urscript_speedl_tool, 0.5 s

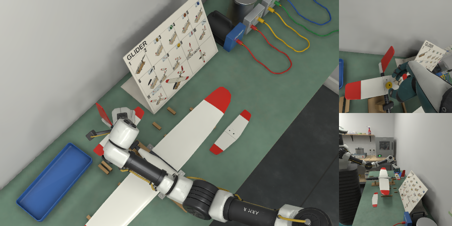R -132 1276 543, 0 100 0, -16 0 99, 31, tips 15 24 124, 24 70 125, 7 70 125, -10 41 66, -22 39 59. Base. Camera 1441, 3 90 43, 100 -3 0

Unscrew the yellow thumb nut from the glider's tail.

speedl(in_tool([0.000, 0.000, 0.005, 0.00, 0.00, 0.00]), a=5)
rq_move(171)
set_thumb([0.000, 0.000, 0.000])
set_index([0.000, 0.000, 0.000])
set_middle([0.000, 0.000, 0.000])
set_ring([0.000, 0.000, 0.000])
set_little([0.000, 0.000, 0.000])
set_base([0.000, 0.000, 0.000])
